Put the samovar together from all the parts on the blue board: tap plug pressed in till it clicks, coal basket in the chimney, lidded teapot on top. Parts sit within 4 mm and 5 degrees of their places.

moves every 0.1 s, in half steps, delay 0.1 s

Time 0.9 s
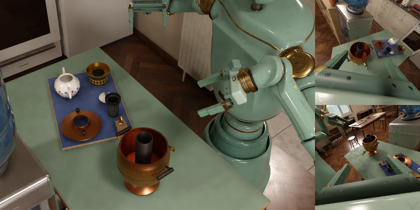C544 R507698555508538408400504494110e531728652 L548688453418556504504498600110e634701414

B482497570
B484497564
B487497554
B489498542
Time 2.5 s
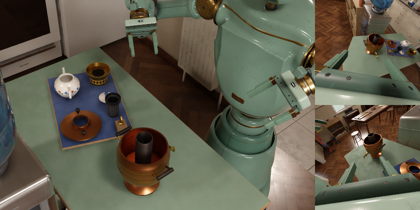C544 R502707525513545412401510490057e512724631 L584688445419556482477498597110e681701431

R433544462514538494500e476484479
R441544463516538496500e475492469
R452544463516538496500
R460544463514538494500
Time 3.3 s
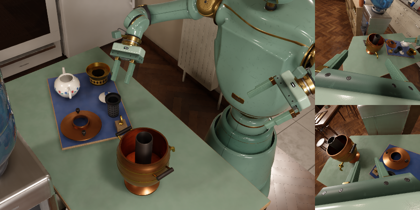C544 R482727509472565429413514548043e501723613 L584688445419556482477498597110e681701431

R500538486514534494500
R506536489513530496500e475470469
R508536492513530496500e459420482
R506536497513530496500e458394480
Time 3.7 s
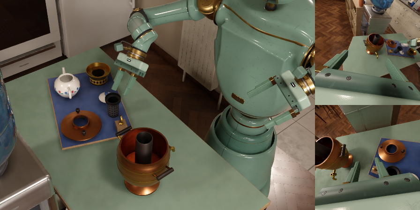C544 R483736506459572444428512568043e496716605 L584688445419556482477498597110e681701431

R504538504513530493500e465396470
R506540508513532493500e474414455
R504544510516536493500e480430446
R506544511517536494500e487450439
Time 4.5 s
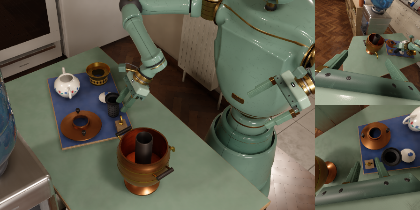C544 R483755508448583479465501594043e489694587 L584688445419556482477498597110e681701431

R494534494501504499500e501510484
hold
hold
hold
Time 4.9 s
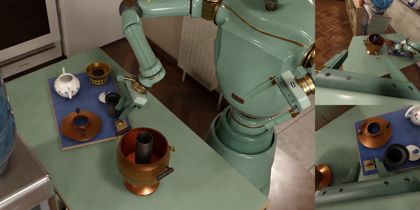C544 R482761507448583482468500595043e489696583 L584688444419556482477498597110e681701431

hold
hold
R501516499
R501534499e501504490
R501540499e501502484
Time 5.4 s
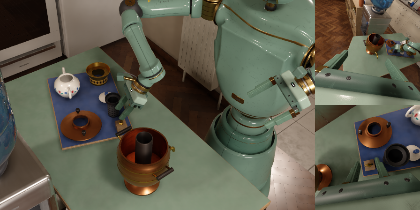C544 R483763506448583482468500595043e490697582 L584688445419556482477498597110e681701431

R500534500e501502487
R501528501e501504490
R500520500e501502493
hold
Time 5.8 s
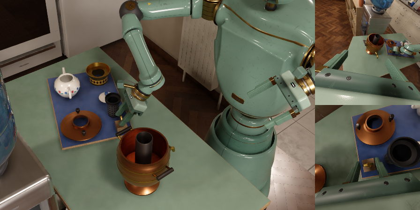C544 R482770506448583482468500595043e490698579 L584688444419556482477498597110e681701431

R501502501
hold
R501500501500500500460
R500498500500500500460
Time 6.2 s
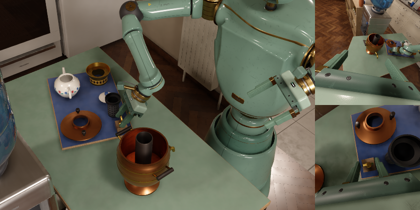C544 R482771506448583482468500595043e490698579 L584688444419556482477498597110e681701431

R500498500500500500460
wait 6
R503498500
hold
hold
R500498500
R500494500
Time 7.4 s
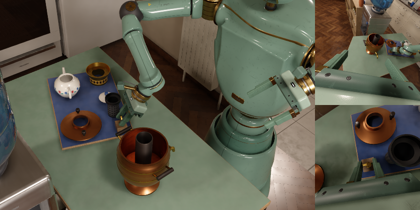C544 R483771506448583482468500595030e490698579 L584688445419556482477498597110e681701431

R500468500
R506442497
R523426489500496500500
R544424476500490500500
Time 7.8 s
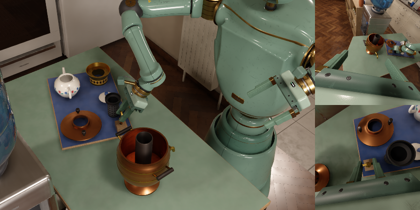C544 R484763506448583482467500594030e490694580 L584688445419556482477498597110e681701431

R566440462501486499500e504452459
R582460455501484499500e513452434
R589470450500482500500e517466429
R589472450500482500500e520476432
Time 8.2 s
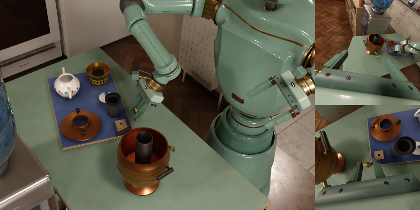C544 R499752497450583477457500590030e491685572 L584688444419556482477498597110e681701431

R588472449500482500500e527464428
R588474446500482500500e534466424
R583478439500482500500e535480428
R576482432500484500500
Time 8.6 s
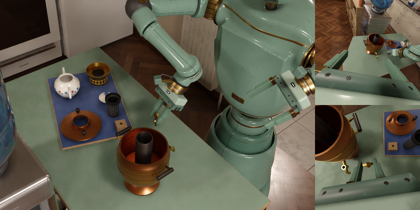C544 R520746484454583470444499583030e499677552 L584688444419556482477498597110e681701431

R562488432499486499500
R547492436499488499500
R530496450499492499500
R518496467
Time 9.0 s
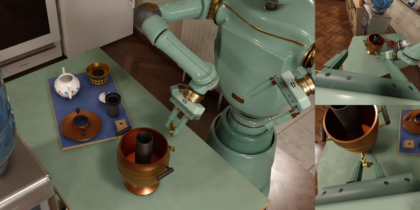C544 R530744472457584466438499578030e505677542 L584688444419556482477498597110e681701431

R507498484499498501500
hold
hold
R501498501
R501498501
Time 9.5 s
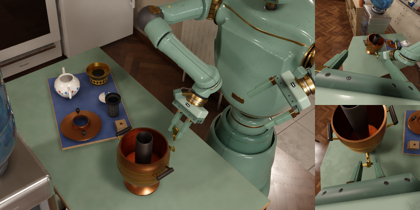C544 R532744469457583465437500578030e508678539 L584688444419556482477498597110e681701431

hold
hold
R484502487
R472506477
R475514480500502500500
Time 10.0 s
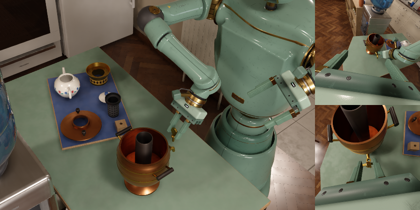C544 R529745466457583466437500578030e508679539 L584688444419556482477498597110e681701431

R487516490
R497518497
R500520500
R500524500
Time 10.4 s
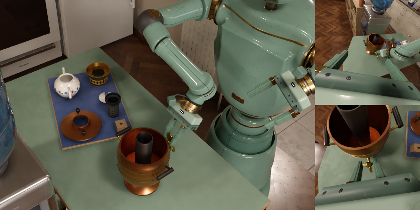C544 R527749465456583466438500578030e508682538 L584688444419556482477498597110e681701431

R500526500e503508494
R501526501e504502493
R501522501e504498496
R501512501e503498497
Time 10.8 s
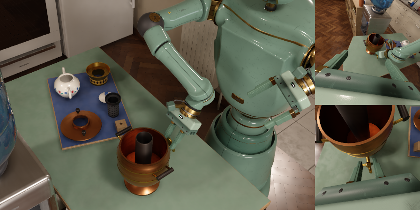C544 R527755465456583466438500578030e509683537 L584688444419556482477498597110e681701431

hold
hold
hold
R501510501
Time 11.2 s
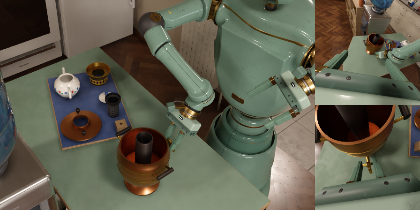C544 R527755465456583466438500578030e509683537 L584688445419556482477498597110e681701431

R501516501
R501522501
R501528501
hold
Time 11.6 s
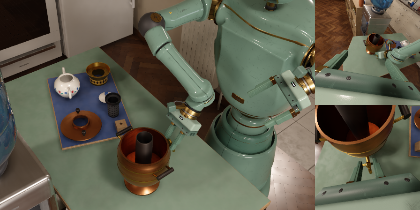C544 R527755465455582465438500578030e509683536 L584688445419556482477498597110e681701431

hold
hold
R497514500
R497506500
R499500499
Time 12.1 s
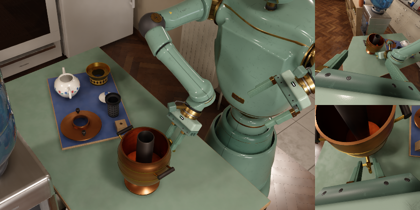C544 R527755465456583465438500578030e509683537 L584688445419556482477498597110e681701431

R501496501
R503494500
hold
hold
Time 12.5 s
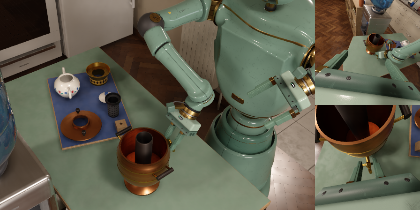C544 R527755465457583466438500578030e509683537 L584688444419556482477498597110e681701431

R501494501500500500520
hold
hold
hold
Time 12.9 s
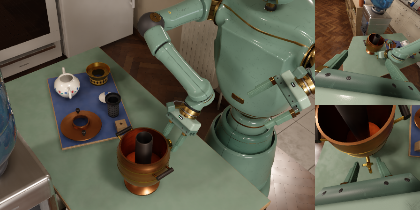C544 R527754465457583466438500578050e509683537 L584688444419556482477498597110e681701431

R508490508
R525470523500498500500
R514460537500492500500
R475466545500484500500
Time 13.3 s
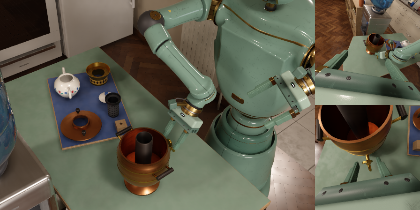C544 R530750468457583465437500577050e507679539 L584688444419556482477498597110e681701431

R435480548497476500500
R414494544497472500500
R407502540499472501500
R407506540499472501500e459508609
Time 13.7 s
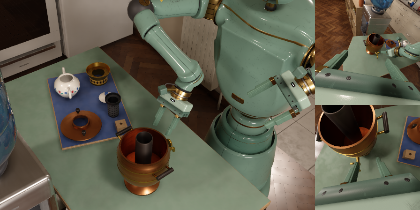C544 R518747476463582458426501567050e498678554 L584688445419556482478498597110e681701431

R407510540497472500534
R405510541497472500500
R405514541499472501500
R405512538496472501500
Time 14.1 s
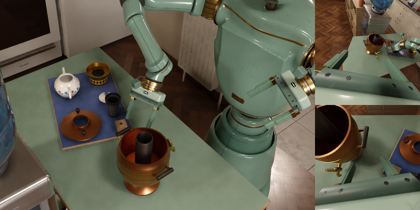C544 R498749484472582450413501550084e490681577 L584688445419556482478498597110e681701431

R408512538496472501500e497510568
R408514538497472500500e500506551
R405512538499472501500e501508538
R408512538497472503500
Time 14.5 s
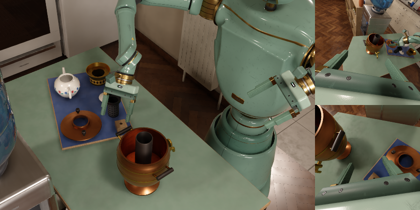C544 R477752492483580443405501530084e489683592 L584688445419556482477498597110e681701431

R410514540496472501500
R410518540496472501500
R419526535496476501500
R438538528499482501500
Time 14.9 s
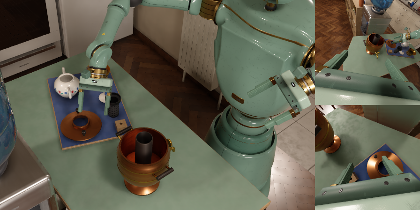C544 R457755500494579439401500511084e489689596 L584688445419556482477498597110e681701431

R459540518499488501500
R475536511
R489524506
hold
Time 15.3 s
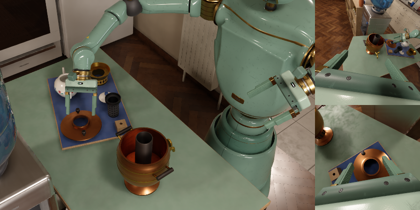C544 R446764505500578438400500501084e489698592 L584688444419556482477498597110e681701431

hold
hold
hold
hold
R500522503
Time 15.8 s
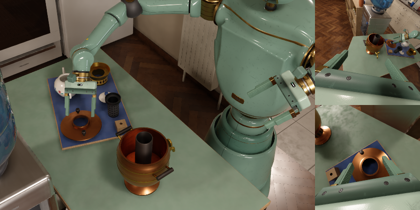C544 R446764505499578438400500502084e489698593 L584688444419556482477498597110e681701431

R499542504
R499544501
R500530500
R500516500
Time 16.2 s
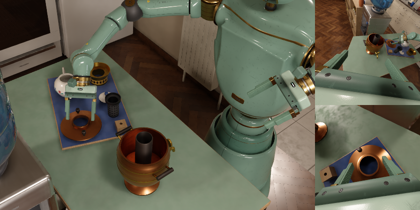C544 R446772505499578438400500501084e490703590 L584688444419556482477498597110e681701431

hold
hold
R501498501500500500460
R501498501500500500460
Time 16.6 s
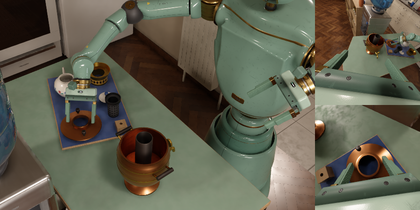C544 R446773505499578438400500502084e490703590 L584688444419556482477498597110e681701431

R500500500500500500460
R500500500500500500490
R500500500500500500490
R501500501500500500490
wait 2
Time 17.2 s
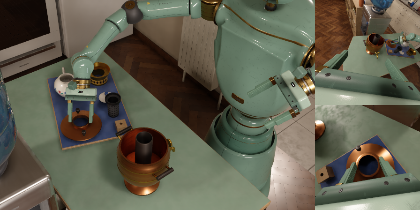C544 R446773505499578438400500501066e490703590 L584688444419556482477498597110e681701431

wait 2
R504468499
R511436494
R527414484500502500500
R544410473500504500500
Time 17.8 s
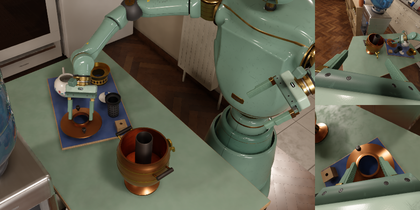C544 R446767505499578438400500502066e490699592 L584688444419556482477498597110e681701431

R557412466500506500500e497438511
R564416462500506500500
R566418459500506500500
R566418459500506500500
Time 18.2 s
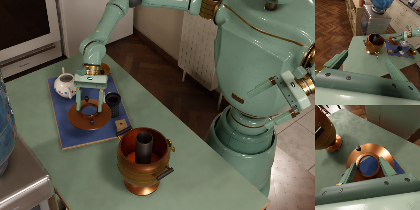C544 R460747497496578438400500507066e489684595 L584688444419556482477498597110e681701431

R565418460500506500500
R565418460500508500500
R566420459500508500500
R569424459500506500500
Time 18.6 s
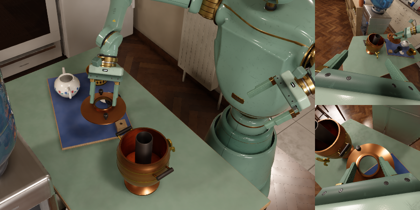C544 R472732490492578438401499511066e490676593 L584688445419556482477498597110e681701431

R575432453499506499500e511450463
R579444452499506499500
R576462455500504500500
R569478459500504500500
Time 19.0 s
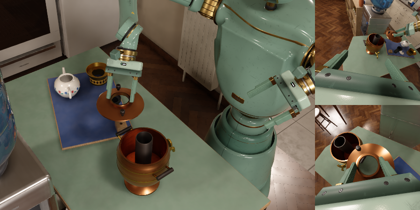C544 R488718480490578439401500516066e492666585 L584688444419556482477498597110e681701431

R552488467
R535494479
R517496491
hold
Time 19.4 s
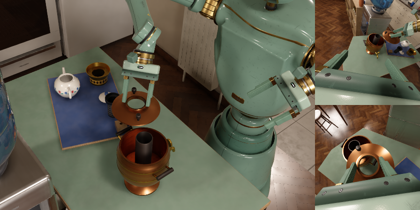C544 R500715473489578439402500518066e494662577 L584688444419556482477498597110e681701431

R501498501
R501498501500502500500
hold
hold
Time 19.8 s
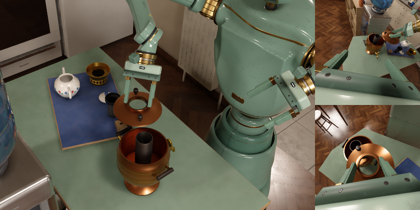C544 R500715473488578439402500519066e494662577 L584688444419556482477498597110e681701431

hold
R507498473
R514498441
R518498422
R520498418499500501500e525498424
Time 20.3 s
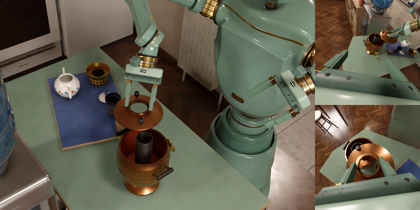C544 R501715467489579439402500519066e496662570 L584688445419556482477498597110e681701431

R520498424
R515500434499498501500
R511508455
R507518476499500501500
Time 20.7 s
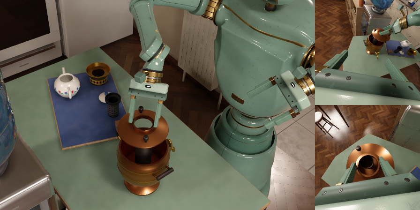C544 R506716449489579439402500518066e502663553 L584688444419556482477498597110e681701431

R503526492
R501534499
R501542501
R501546501
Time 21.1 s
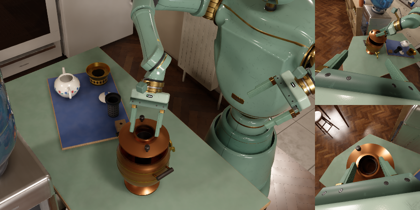C544 R506722447488578439402499518066e502667551 L584688444419556482477498597110e681701431

R501540501
R501528501500500500518
R500512503
hold
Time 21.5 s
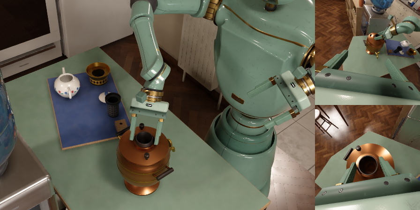C544 R506730447488578439402500518083e501671550 L584688444419556482477498597110e681701431

hold
hold
hold
R500470503
R496446513500502500496
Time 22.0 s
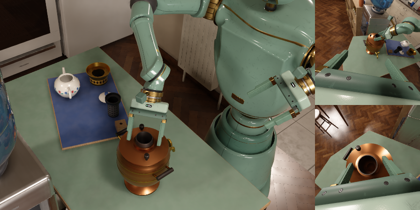C544 R506728447488578439402500518084e501670550 L584688444419556482477498597110e681701431

R484450544500504500500
R472472576501508499500
R462494595504510499500e475480582
R461508599504510499500e477486585
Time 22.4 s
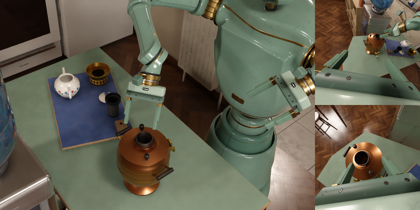C544 R501721461485579440403500523080e497664563 L584688445419556482478498597110e681701431

R462518598504510499500
R463528596504510499500
R462534595504510499500
R463538596503510497500
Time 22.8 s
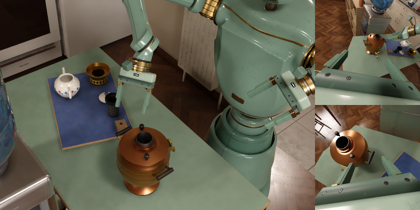C544 R492726481482580443405500530080e493665582 L584688444419556482478498597110e681701431

R465538595503510497500
R465540595504510499500e499524581
R463540593503510500500e504524581
R465538592503510500500e504538583
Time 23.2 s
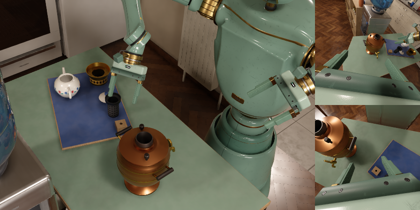C544 R484735501478581446407500537080e492671600 L584688444419556482478498597110e681701431

R466540591504508499500e511546582
R468546586504508499500e516548575
R473550572503506500500e516544558
R482552552501504499500
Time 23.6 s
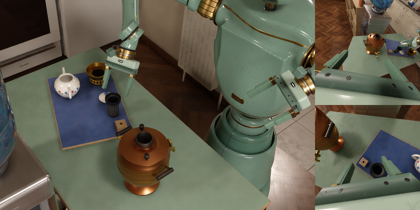C544 R477743517476582449409500542080e494679614 L584688445419556482478498597110e681701431

R489544531
R493530516500502500500
R497516508
hold
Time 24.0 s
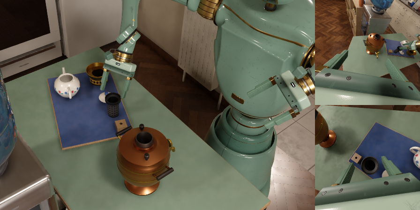C544 R475752523476583449410500543080e495684620 L584688444419556482477498597110e681701431

hold
hold
R500520500
R499540501
R499542501
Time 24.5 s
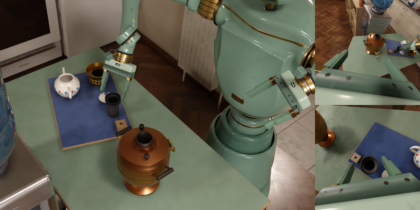C544 R475754523476583449410500544080e495685619 L584688445419556482477498597110e681701431

R500530500
R500516500
hold
hold
